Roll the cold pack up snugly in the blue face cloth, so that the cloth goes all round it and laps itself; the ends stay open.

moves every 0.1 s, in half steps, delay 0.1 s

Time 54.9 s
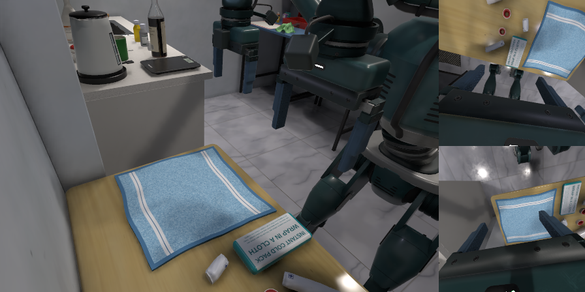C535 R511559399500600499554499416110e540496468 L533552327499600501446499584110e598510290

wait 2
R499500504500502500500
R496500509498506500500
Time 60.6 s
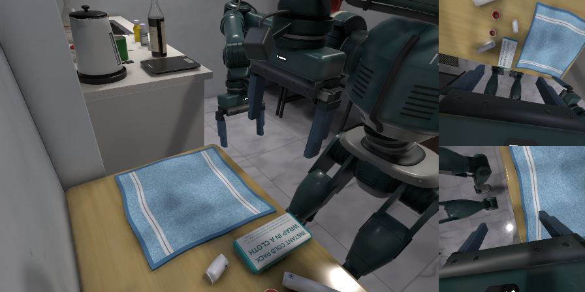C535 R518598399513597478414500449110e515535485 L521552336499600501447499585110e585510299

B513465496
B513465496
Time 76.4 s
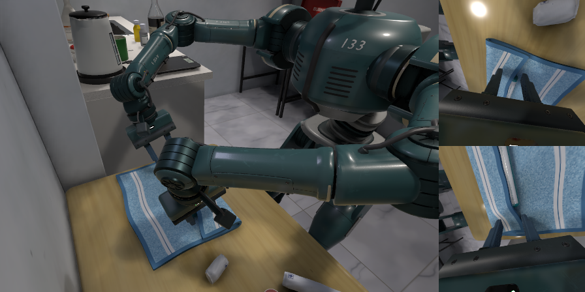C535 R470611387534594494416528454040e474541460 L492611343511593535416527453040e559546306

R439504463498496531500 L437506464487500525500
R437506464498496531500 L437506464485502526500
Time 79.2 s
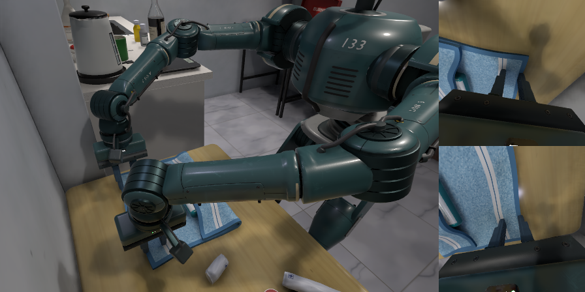C535 R447620373504600493412500452026e477544441 L469618331487597523412500452024e550550314

R511508506500500500490 L509508506500500500490
R511508506500500500492 L511508506502500500492
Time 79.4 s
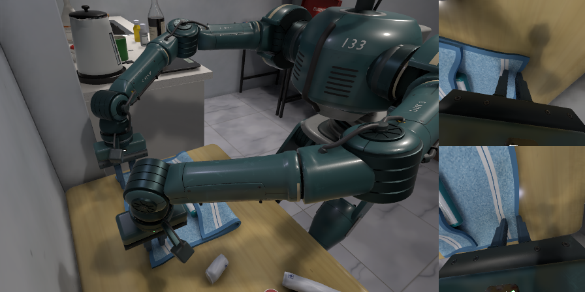C535 R447620373504600492412500452016e476543442 L470618331487597523412499452016e551550313

R509508506500498498493 L511508506502500498492
R505508505 L507508503500500498500
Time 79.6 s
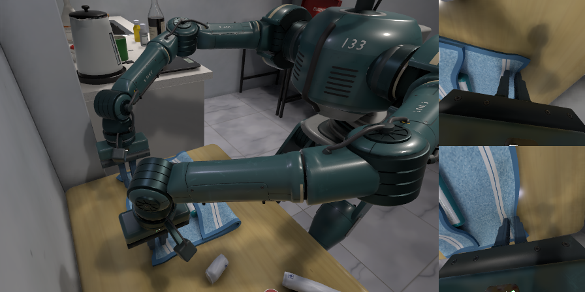C535 R448620374504600492412500452006e476543443 L471618332487596523412500452006e552550312

R503508504502500500500 L504508501500500498495
hold
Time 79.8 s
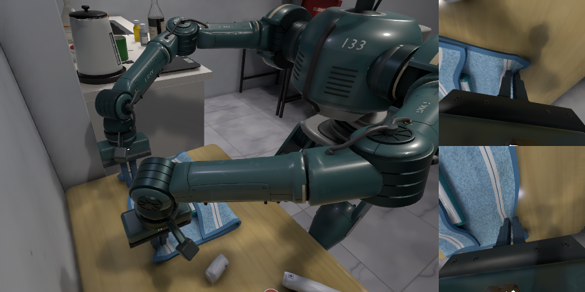C535 R449620374504600492413500451006e476543444 L471618332487596523412499452004e552550312

hold
R505484503498500502500 L506488501498500502500
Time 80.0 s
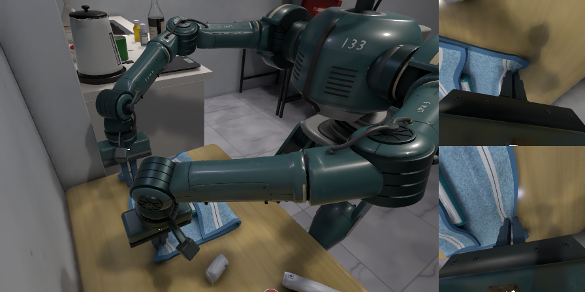C535 R449620374504600492412500452006e476543444 L471618332487596523413500452003e552550312

R509462506497500505500 L509466504497500505500
R514446509496500509495 L514448507493500507500
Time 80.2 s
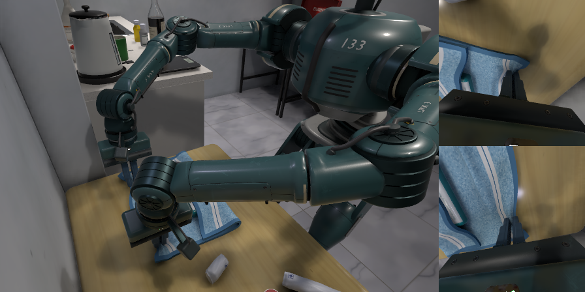C535 R449619374503600492412499452006e476542445 L472617332486596523412499452003e553549311

R521442512494500509500 L520444510494500509500
R528450517494500509500 L528452515494500511500
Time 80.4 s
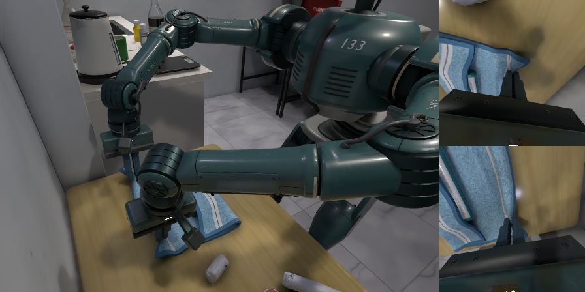C535 R451611375499599490413494452004e475535451 L474610333483597519413494452003e557543307

R535456519494500509500 L532456518494500511500
R539464523489500508500 L539464521494500511500
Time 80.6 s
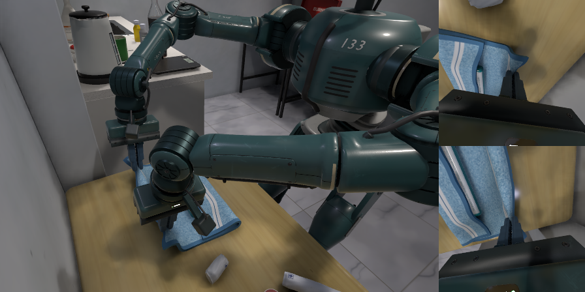C535 R454607377496599488413491452004e475533454 L476606334480596518413490452003e559541305

R544470524487500507500 L544470524496502509500
R548478527485498505500 L546478527496502509500
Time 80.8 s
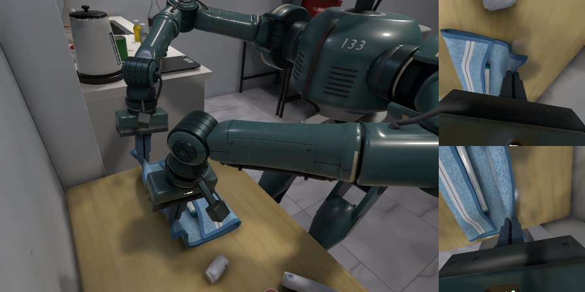C535 R459602380492598483413485453004e475528463 L482601337474595515414485452003e566536300

R550488526485496505500 L548488527494500509500
R550502526485496505500 L548500527494500511500
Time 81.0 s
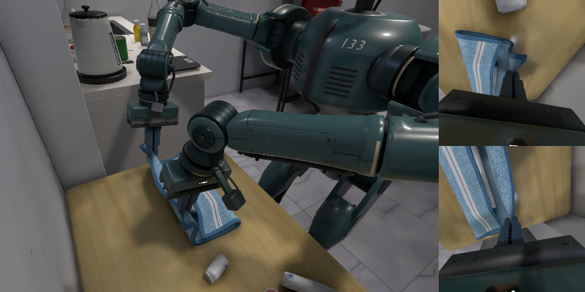C535 R463600382491597479414481453004e476527466 L485600339472595514414482453003e568535299

R548512527485498505500e507500552 L548510527494500511500
R544528526485498505500e505508544 L544524526494500511500e522496489
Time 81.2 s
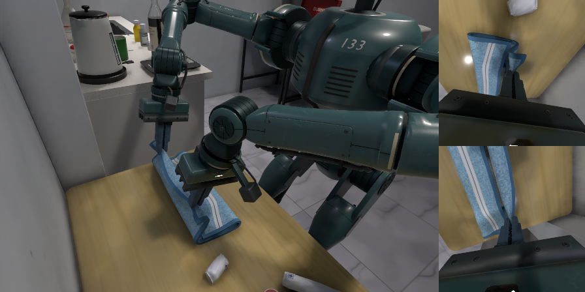C535 R469600385489596473415477453004e476527472 L491599342468594512415477453003e572534297

R537538521487496505500e503516532 L537536521494500509500
R525542513489498506500 L523540514496500509500
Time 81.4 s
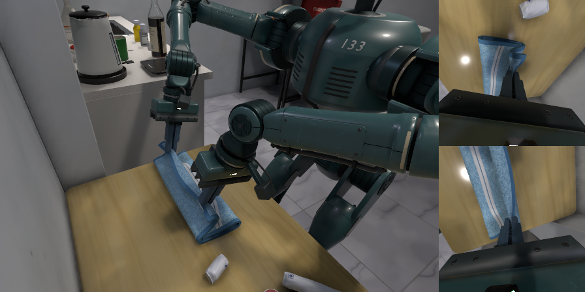C535 R475604388487593466416471454004e477528479 L497603346463593509416471454003e575534296

R514540507491498506500 L514538507497500507500
R505524503 L505522503499500504500
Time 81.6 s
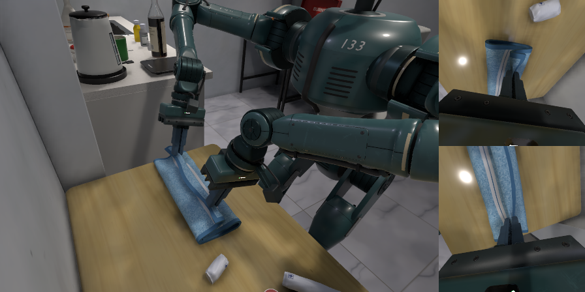C535 R477608390485592463417468455004e477531480 L499607347460591508417468454003e575536295

L502508502498500502500
hold
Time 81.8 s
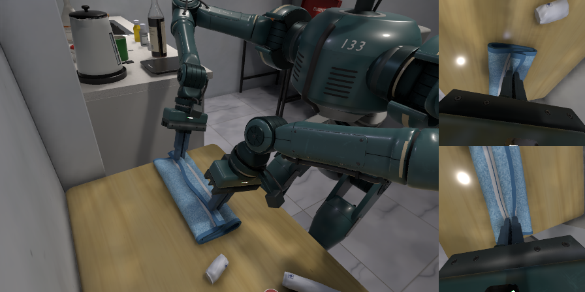C535 R478610390485591461417467454004e477532480 L499609347459591507417467455003e575537295

R500500500
R500500500500500502500
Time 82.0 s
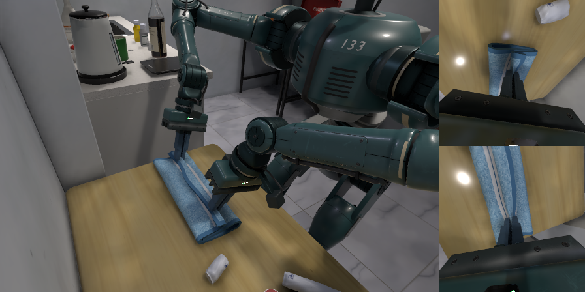C535 R478610390485591462417467454004e477532480 L499609347459591507417466455003e575537295

hold
L498500498
